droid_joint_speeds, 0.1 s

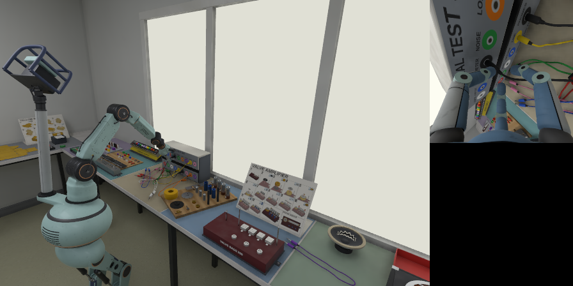R joints 15 31 98 -126 -10 -34, 644 -146 161, 62 -5 -78, -66 51 -55, 32, tips 0 -20 147, 23 14 148, -22 13 148. Torso joints 284. Base. Camera -872 -1080 857, 89 33 -31, 35 -94 2

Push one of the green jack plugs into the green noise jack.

[-0.07, -0.27, 0.22, 0.16, 0.15, -0.06, 0.83, 0.000, 0.000, 0.000, 0.000, 0.000, 0.000, 0.000, 0.000, 0.000, 0.000, 0.000, 0.000, 0.00]
